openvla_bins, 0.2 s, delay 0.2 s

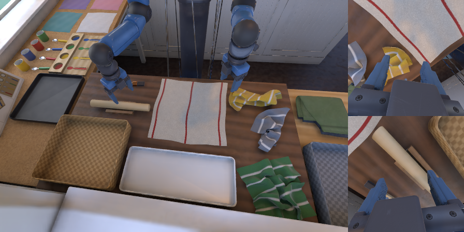R -230 -99 768, 7 48 87, -65 69 -33, 82. L 228 -138 704, 7 49 87, -43 -77 46, 63. Base. Camera 1540, -6 -49 -87

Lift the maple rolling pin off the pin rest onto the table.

120 131 131 126 115 104 214 134 116 140 130 141 152 152 128 128 128
